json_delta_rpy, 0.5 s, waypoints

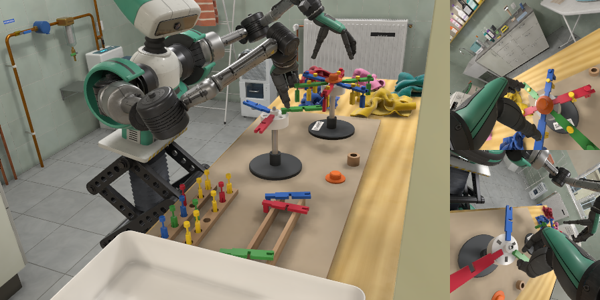R 504 -43 218, 20 10 -98, -50 87 -1, 9, tips 15 30 124, 15 63 125, 7 45 64, -10 43 57, -22 41 52. L 562 274 267, 0 -1 -100, -98 -18 0, 96, tips 15 12 123, 21 -106 124, 4 -106 125, -13 -107 122, -28 -104 102. Base. Camera 851 -1135 640, -40 80 -44, 91 42 -7

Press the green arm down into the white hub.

{"right": {"position": {"x": 7.3, "y": -10.1, "z": 0.2}, "rotation": {"roll": -4.6, "pitch": -2.6, "yaw": 0.0}, "grip": 0.11, "thumb": {"thumb_x": 0.1, "thumb_y": -0.6, "thumb_z": 0.0}, "index": {"index_x": 0.0, "index_y": 2.0, "index_z": 0.0}, "middle": {"middle_x": 0.0, "middle_y": -2.9, "middle_z": 7.7}, "ring": {"ring_x": 0.1, "ring_y": -1.8, "ring_z": 7.7}, "little": {"little_x": 0.1, "little_y": -1.1, "little_z": 5.6}}, "left": {"position": {"x": 0.2, "y": -0.1, "z": -0.3}}}
